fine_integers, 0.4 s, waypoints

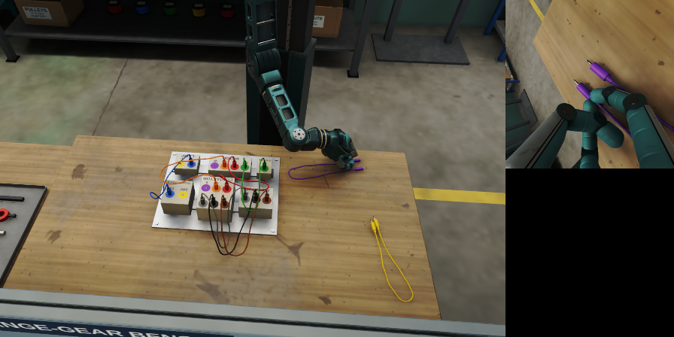R 144 373 855, -36 54 -77, 43 -64 -64, 16, tips 0 29 105, 9 5 150, -9 5 150. Base. Camera 1070 438 1866, -58 -27 -77, -42 91 0
14405,37302,85512,-23542,-7148,2575,1577,0,2855,10481,870,502,15021,-863,498,15023,0,0,0

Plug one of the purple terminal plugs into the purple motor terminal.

14321,37484,85112,-23602,-7129,2572,63,0,2853,10380,246,188,14650,-240,185,14654,15,0,-2
